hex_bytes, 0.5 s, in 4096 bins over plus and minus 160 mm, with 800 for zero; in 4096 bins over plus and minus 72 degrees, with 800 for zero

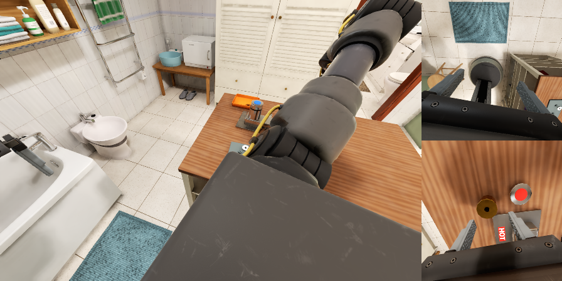R 485 449 626, -1 100 -1, -31 -1 -95, 68. L -354 259 121, 0 100 0, 52 0 86, 110. Base. Head -59 46. Camera 543, 0 72 70, 100 0 0

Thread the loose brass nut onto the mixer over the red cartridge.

8647BA89C800800800621800800800800800800000800800800800800
